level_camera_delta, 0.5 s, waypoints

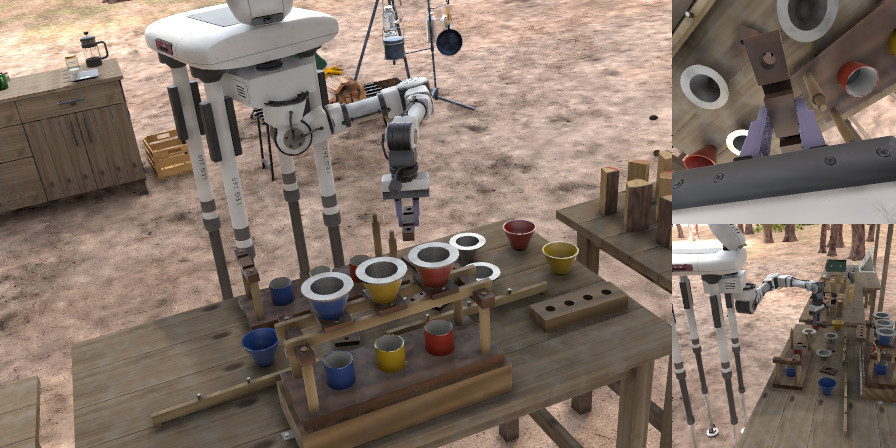R 84 808 1593, 1 100 0, -99 1 11, 27. Base. Camera 1010, -5 45 89, 99 12 0

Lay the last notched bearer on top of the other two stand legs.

R441493574501451501491 B500500500
